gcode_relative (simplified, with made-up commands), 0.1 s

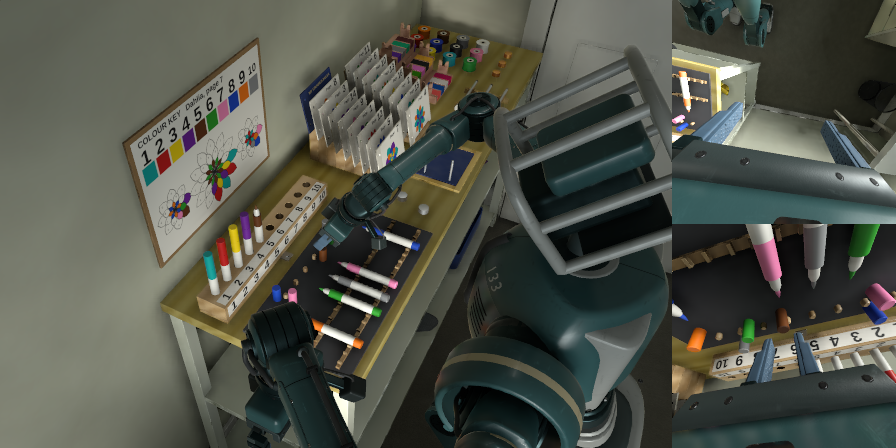R 514 -149 63, 51 1 -86, 0 100 1, 28. L 295 342 259, 0 0 -100, 0 100 0, 110. Base. Camera 61 661 1022, 33 -63 -70, -88 -47 0

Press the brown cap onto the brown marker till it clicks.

T1 G91 G1 X0.4 Y0.2 Z-3.0
